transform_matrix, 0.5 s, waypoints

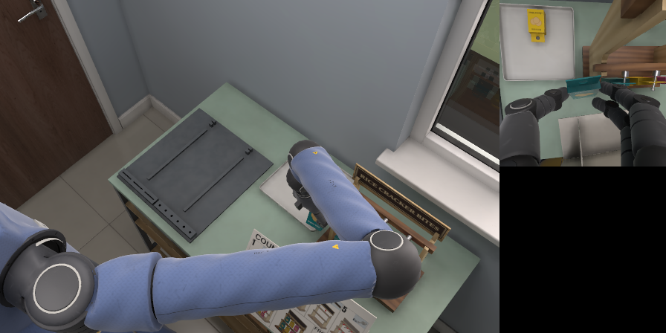R 700 -450 217, 20 -14 -97, -29 -95 8, 44, tips 0 -35 176, 15 36 178, -15 28 176. Base. Camera 19 -694 1620, 43 31 -85, 52 -85 -4
matrix: 0.934 -0.295 0.202 0.700 -0.270 -0.952 -0.141 -0.450 0.234 0.077 -0.969 0.217; gripper: 0.044; thumb: 0.000 -0.035 0.176; index: 0.015 0.036 0.178; middle: -0.015 0.028 0.176
base: 0.000 0.000 0.000

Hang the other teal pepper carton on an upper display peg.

matrix: 0.784 -0.350 0.513 0.659 -0.293 -0.937 -0.192 -0.521 0.548 0.000 -0.837 0.277; gripper: 0.030; thumb: 0.000 -0.028 0.175; index: 0.015 0.026 0.176
base: 0.000 0.001 0.000
